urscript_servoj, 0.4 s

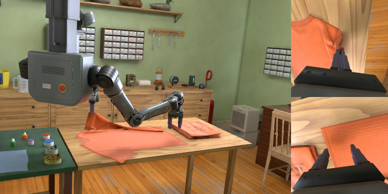R joints 33 14 42 79 -30 -115 -56, 493 -563 111, 0 0 -100, -66 75 0, 69. L joints 101 13 -117 89 -65 19 100, 476 49 133, -13 -6 -99, 90 40 -14, 3. Torso joints 427. Base. Camera -1396 -862 692, 94 26 -20, 28 -96 7
servoj([0.5681, 0.2409, 0.7341, 1.3842, -0.5203, -2.0096, -0.9831]) # right
rq_move(69) # right
servoj([1.7692, 0.2331, -2.0366, 1.5597, -1.1271, 0.3355, 1.7490]) # left
rq_move(246) # left
set_torso([0.427])
set_base([0.000, 0.000, 0.0000])

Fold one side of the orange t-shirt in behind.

servoj([1.7649, 0.2359, -2.0303, 1.5637, -1.1265, 0.3367, 1.7599]) # left
rq_move(252) # left
